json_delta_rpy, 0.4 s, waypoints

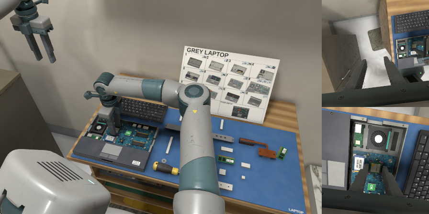R 607 82 857, 0 0 -100, 98 -19 0, 39. L 700 337 1154, 0 0 -100, -19 -98 0, 50. Base. Camera -56 -180 1696, 69 6 -72, 8 -100 0

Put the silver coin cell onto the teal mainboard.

{"right": {"position": {"x": -18.2, "y": -21.6, "z": 50.0}, "rotation": {"roll": 0.0, "pitch": 0.0, "yaw": 8.3}}, "left": {"position": {"x": -0.1, "y": -0.8, "z": 0.4}, "rotation": {"roll": 0.1, "pitch": 0.0, "yaw": 0.0}}, "base": {"forward": 0.0, "left": 0.2, "turn_left": 0.0}}
